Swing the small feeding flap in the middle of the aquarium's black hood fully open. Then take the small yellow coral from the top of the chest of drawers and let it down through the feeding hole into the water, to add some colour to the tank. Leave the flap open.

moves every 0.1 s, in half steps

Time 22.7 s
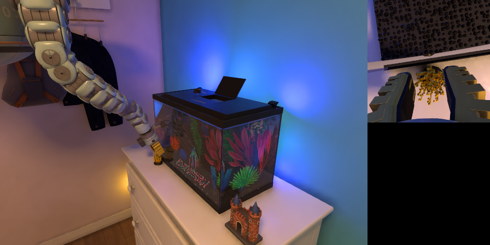C519 R466613478537591521551500414035e433542436

hold
R500500500
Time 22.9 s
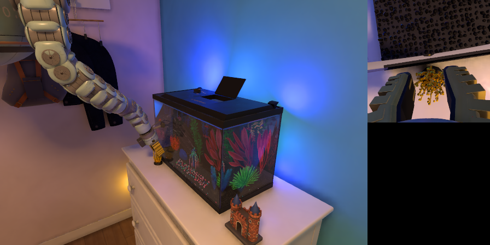C519 R466613478537591521551500414035e433542436

R500486500e498486499
R500468500e497466501
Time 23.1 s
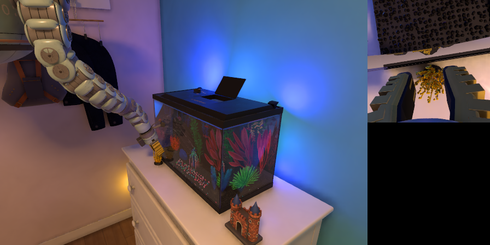C519 R466611478536591521550500414031e433541436

R500452504502500501507e499450502
R500450500500500500500e503450497
